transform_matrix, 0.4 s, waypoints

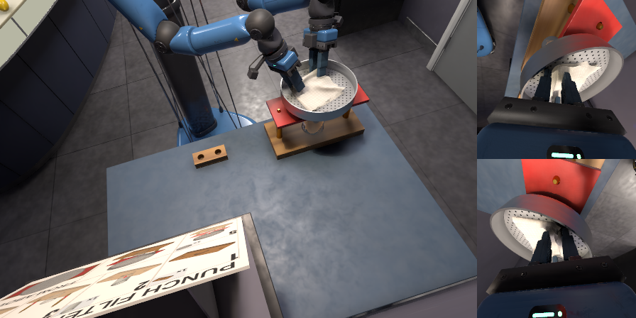R 577 125 228, 33 29 -90, -94 1 -34, 24. L 577 212 229, 33 -29 -90, 94 0 34, 24. Base. Camera 1061 -334 886, -49 22 -84, 58 80 -13
right matrix: 0.094 -0.940 0.329 0.577 -0.957 0.006 0.291 0.125 -0.275 -0.342 -0.898 0.228; gripper: 0.024
left matrix: 0.101 0.939 0.329 0.577 0.956 0.001 -0.294 0.212 -0.276 0.344 -0.897 0.229; gripper: 0.024
base: 0.000 0.000 0.000

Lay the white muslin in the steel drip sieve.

right matrix: 0.102 -0.938 0.330 0.584 -0.955 0.000 0.295 0.116 -0.277 -0.345 -0.897 0.283; gripper: 0.064
left matrix: 0.108 0.937 0.332 0.584 0.955 -0.005 -0.295 0.221 -0.275 0.349 -0.896 0.284; gripper: 0.064
